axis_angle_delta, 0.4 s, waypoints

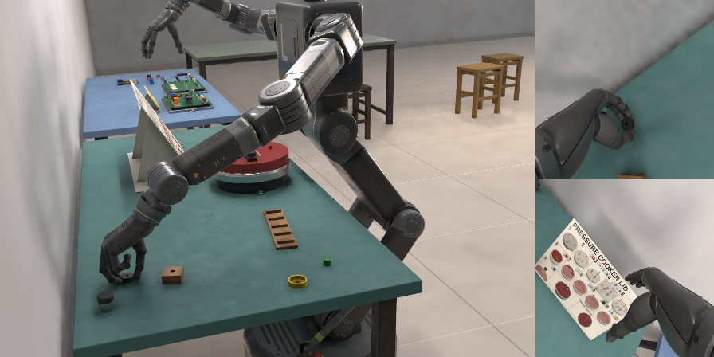R 394 -345 358, 0 0 -100, 94 34 0, 96, tips 15 -12 123, 21 106 124, 4 106 125, -13 107 122, -28 104 102. L 607 500 16, 0 0 -100, -100 -2 0, 22, tips 15 -26 125, 24 -64 125, 6 -64 126, -9 -40 66, -21 -39 60. Base. Camera 593 1636 609, -24 -91 -34, -96 27 -5

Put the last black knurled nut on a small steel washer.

right position: 0.0 0.0 0.0; rotation: 0.17 -0.99 0.02 0.1; thumb: 0.0 0.0 0.0; index: 0.0 0.0 0.0; middle: 0.0 0.0 0.0; ring: 0.0 0.0 0.0; little: 0.0 0.0 0.0
left position: 0.0 0.0 0.0; gripper: 0.5; thumb: 0.1 -1.2 -0.3; index: -0.1 0.3 -0.1; middle: 0.0 0.6 -0.2; ring: 0.0 0.0 -0.2; little: 0.0 0.0 -0.3
base: 0.0 0.0 0.0
